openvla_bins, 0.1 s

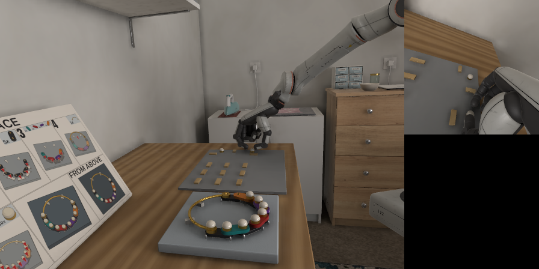R 191 61 1144, -4 100 4, -84 -6 53, 9, tips 25 45 154, 25 89 157, 9 62 105, -14 57 94, -31 55 84. Base. Camera 334, -6 -97 -22

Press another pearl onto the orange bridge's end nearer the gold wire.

128 129 128 128 128 128 17 128 128 128 128 128 128 128 128 128 128 128 128 128 128 128 128 128 128
